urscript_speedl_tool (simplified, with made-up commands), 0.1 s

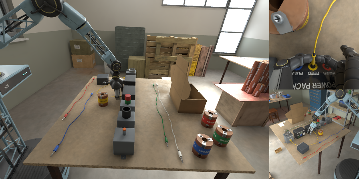R -111 544 903, 7 99 10, -6 -10 99, 5, tips 0 -16 157, 30 94 176, 0 12 159, -30 95 176. Base. Camera 1360, 2 46 89, 100 -4 0

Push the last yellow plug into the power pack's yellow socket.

speedl(in_tool([-0.003, -0.001, 0.002, 0.00, -0.02, -0.01]), a=5)
rq_move(255)
set_thumb([0.000, 0.000, 0.000])
set_index([0.000, 0.000, 0.000])
set_middle([0.000, 0.000, 0.000])
set_ring([0.000, 0.000, 0.000])
set_base([0.000, 0.000, 0.00])
